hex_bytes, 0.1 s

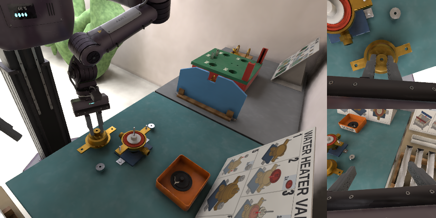R -327 355 253, 77 60 -20, -20 -5 -98, 110. L -183 481 472, 17 94 -28, -85 0 -52, 22. Base. Camera 548, 7 61 79, 99 -11 0

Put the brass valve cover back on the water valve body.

80080080080080080000088A7C66F4800800800FF5800800800
